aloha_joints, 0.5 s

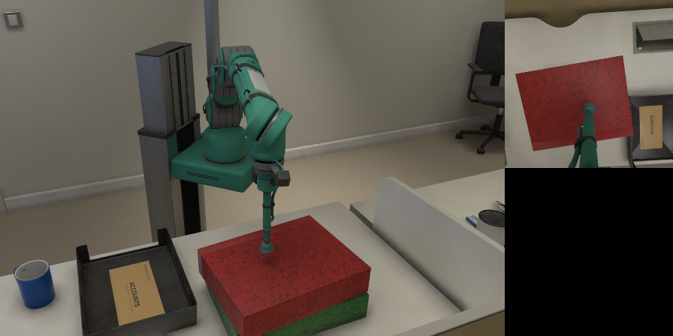R joints 55 41 12 47 -29 96 135, 456 -575 183, 0 0 -100, -63 -78 0, 40. Torso joints 497. Camera 770 -1371 824, -36 82 -45, 92 40 -1
[0.967, 0.721, 0.204, 0.814, -0.508, 1.678, 2.348, 1.00, 0.497]

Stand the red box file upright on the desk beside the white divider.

[0.965, 0.721, 0.224, 0.825, -0.491, 1.638, 2.367, 1.00, 0.497]
